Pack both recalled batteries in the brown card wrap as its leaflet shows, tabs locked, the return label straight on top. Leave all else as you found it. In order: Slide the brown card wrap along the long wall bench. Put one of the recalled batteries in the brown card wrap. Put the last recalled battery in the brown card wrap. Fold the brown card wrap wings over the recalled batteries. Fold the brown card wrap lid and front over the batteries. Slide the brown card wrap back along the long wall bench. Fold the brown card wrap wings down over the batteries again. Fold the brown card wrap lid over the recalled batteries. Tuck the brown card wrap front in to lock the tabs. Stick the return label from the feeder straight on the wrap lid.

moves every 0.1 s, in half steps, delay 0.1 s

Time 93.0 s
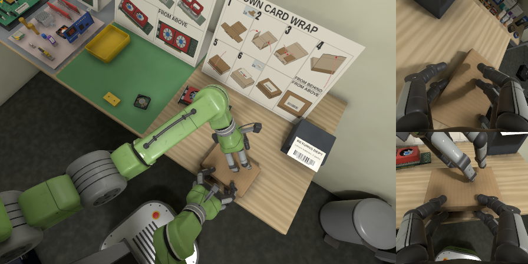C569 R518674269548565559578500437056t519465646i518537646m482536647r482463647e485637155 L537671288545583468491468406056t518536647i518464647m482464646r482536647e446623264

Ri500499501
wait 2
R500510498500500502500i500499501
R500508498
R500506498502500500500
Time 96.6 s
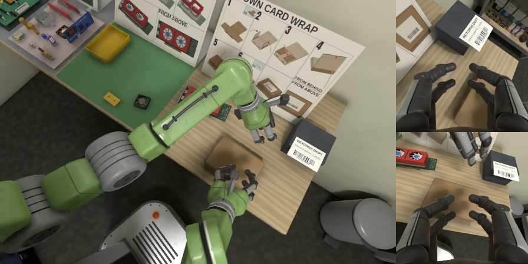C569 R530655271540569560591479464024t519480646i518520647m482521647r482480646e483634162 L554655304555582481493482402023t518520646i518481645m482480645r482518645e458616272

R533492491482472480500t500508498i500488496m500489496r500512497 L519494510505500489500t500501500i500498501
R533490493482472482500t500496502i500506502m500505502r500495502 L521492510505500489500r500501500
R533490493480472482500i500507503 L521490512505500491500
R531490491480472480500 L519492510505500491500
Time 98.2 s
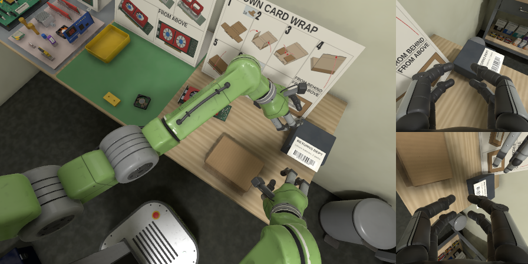C569 R559649265535578552555438555022t519481647i518519647m482519646r482481646e492631178 L573649314574566490488498401030t518523647i518477647m482477646r482523647e464617276

R566486534510486479500 L559510504501500486500
R573484545518492480500 L567514504498500484500
R549490533515496487500 L546510502
R519496512 L516504500501498494500
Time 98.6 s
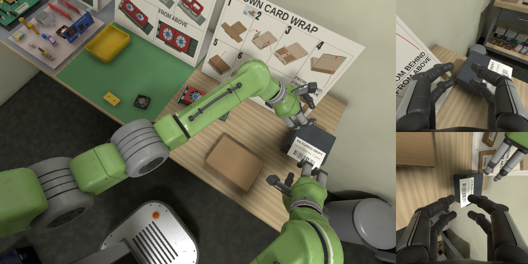C569 R572646271540570559539428558022t519481647i518519647m482519646r482481646e497633183 L585651316580559490488499401030t518523647i518477647m482477646r482523647e470615279

hold
hold
R494496499502500500500 L496496496500500500500
hold
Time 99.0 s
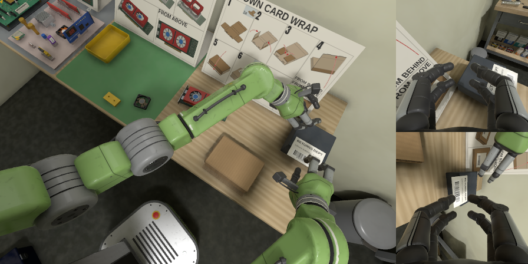C569 R575646273542567562537426556022t519481647i518519647m482519646r482481646e498633184 L587651316582557491488500401030t518523647i518477647m482477646r482523647e471615279

R504518504506500497500e493496493 L504506500e506484503
R509548511513500491500 L506514497
R511568513517500488500 L507520493
R512570515519500486500 L505526493
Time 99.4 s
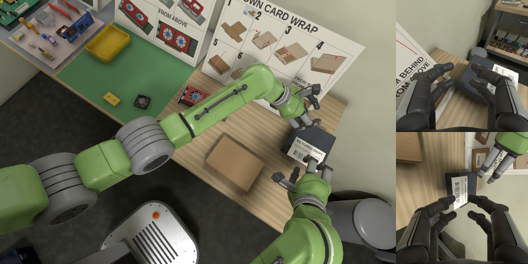C569 R576650275543563565535423553022t519481647i518519647m482519646r482481646e497634182 L588652316581557490488500401030t518523647i518477647m482477646r482523647e472613279

R514554519517500488500 L504520496
R514538521511500491500 L500520498
R516520525508500495500 L500520498
R517512527506502495500 L498520500
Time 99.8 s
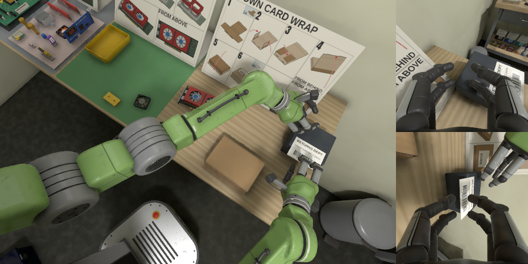C569 R579661279547553571529415544022t519481647i518519647m482519646r482481646e495639180 L589658315581557490488500401030t518523647i518477647m482477646r482523646e473614280

R512508521506502497500 L498524498
R507506511
hold
L496524500r500500502
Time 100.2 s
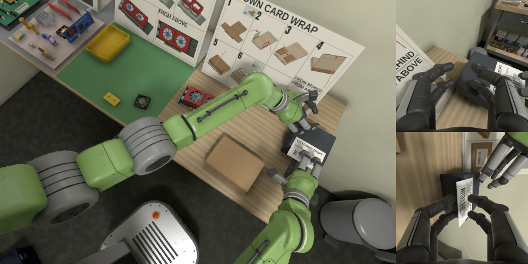C569 R581663283548550572528413541022t519481647i518519647m482519646r482481646e497639183 L589658315582556490488500401030t518523647i518477647m482477646r482523645e474614280

R500500500
Lr500500502
Lr500500502
R502500502
hold
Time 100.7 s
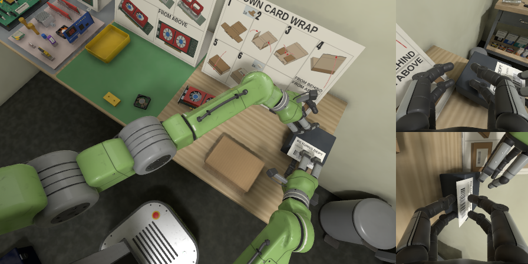C569 R581663283548550572528413541022t519481647i518519647m482519646r482481646e497639183 L589658316582556490488499401030t518523647i518477647m482477646r482523646e474614280

hold
hold
Rt500505500i500495500m500495500r500505500
Lr500499502
Rt500505500i500494500m500495500r500505500
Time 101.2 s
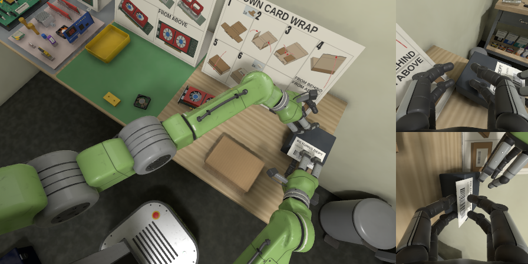C569 R582663283548550572528413541017t519483647i518517647m482517647r482483647e498639183 L589658316582556490488499401030t518523647i518477647m482477646r482523646e474614280

Rt500505500i500494500m500495500r500505500
Rt500505500i500494500m500495500r500505500
Rt500505500i500494500m500495500r500505500
Rt500505500i500494500m500495500r500505500
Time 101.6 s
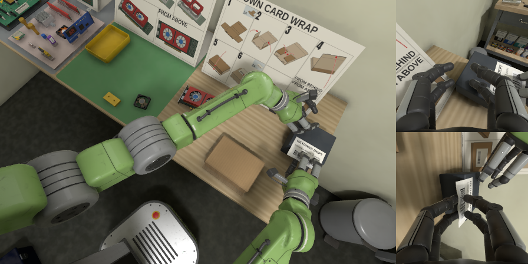C569 R582663283548550572528413541004t519490647i518510647m482511647r482489647e498639183 L589658316582556490488499401030t518523647i518477647m482477646r482523647e474614280

Rt500505500m500495500r500505500
Rt500502500i500498499m500497500r500503500
Rt500508495i500486493m500488494r500511494
Rt500516491i500474485m500477487r500522487
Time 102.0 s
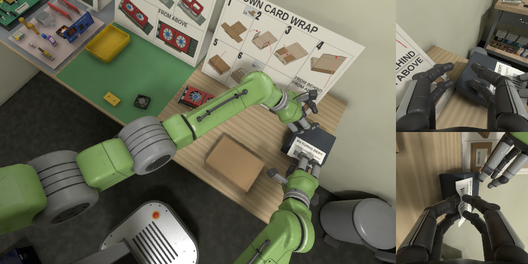C569 R581663283548549572528413541000t519493647i518508648m482507647r482493647e498639183 L589658315582556490488499401030t518523647i518477647m482477646r482523647e474614280

Rt500522487i500467479m500470480r500529481
R500500502492498505500t500521488m500471482r500527483
R502494504479498514500t500520488i500469480m500472482
R505490506470500521500
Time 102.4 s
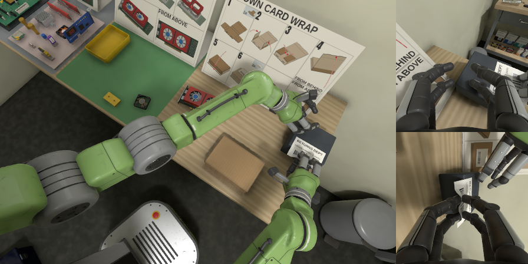C569 R582663283547553571529415544000t519495646i518506646m482506646r482495645e498639184 L589658316582557490488499401030t518523647i518477647m482477646r482523647e474614280

R505488508466500523500
R505486508466500523500
R507484509466500523500
R507482509470500519500
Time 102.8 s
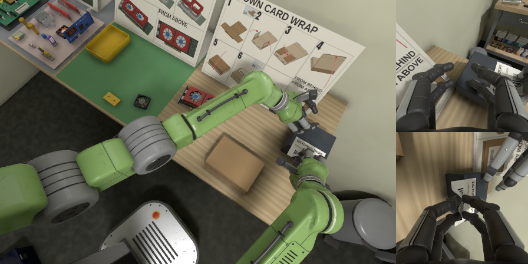C569 R582661284538572558540431560000t519495646i518506646m482505645r482495645e507631193 L589658316582557490488499401030t518523647i518477647m482477646r482523647e474614280

R507478507475500514500
R505476508483500512500
R505474508487500509500
R505474506491500507500
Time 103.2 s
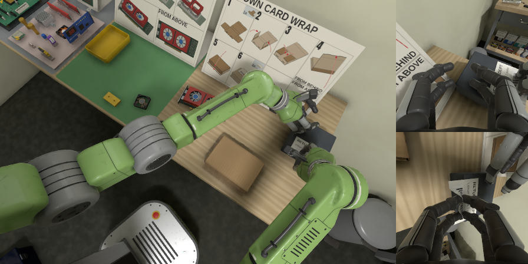C569 R583660285528586542548450572000t519495646i518505646m482505646r482495645e514623203 L589657316582556490488499401030t518523647i518477647m482477646r482523647e474614280

R502474504
R500468500
R500468500
R500468500 Lr500503502
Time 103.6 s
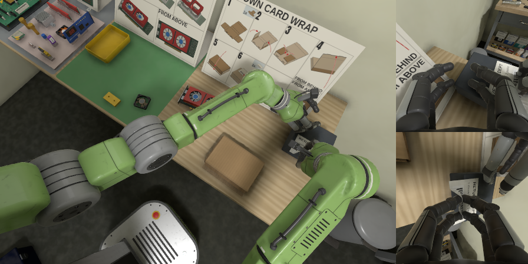C569 R584657287526589538549454574000t519494646i518505646m482506646r482495645e517619206 L590657316582556490489499401030t518523647i518477647m482477646r482521646e474614280

R500484498
R504502502 Lr500502501
R505504506 Lr500503501
R503502506 Lr500504501
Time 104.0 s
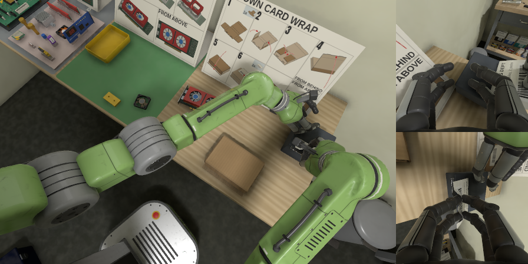C569 R584653287526588539549453573000t519495646i518505646m482506646r482495645e518617207 L590658315582556490489500401030t518523647i518477647m482477646r482521647e474614280

hold
R500500500
hold
hold
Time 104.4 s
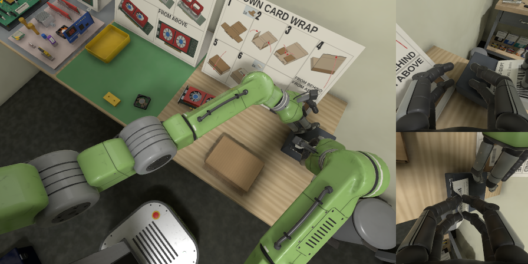C569 R585652287526588539549453573000t519495646i518505646m482506646r482495645e518617207 L590658316582556490489500401030t518523647i518477647m482477646r482522646e474614280

R500496500 Lr500503502
R500490500
R500488500502500500500 Lr500504502
R500488500
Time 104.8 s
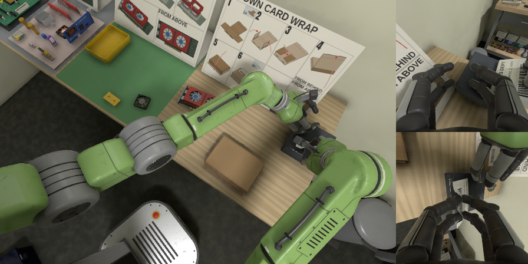C569 R585651287526588539549453573000t519495646i518505646m482506646r482495645e518616207 L590658316582556490489500401030t518523647i518477647m482477646r482522646e474614280

R500488500502500498500
R498486500
R494484499504500498500
R490478497506500497500 Lr500504502
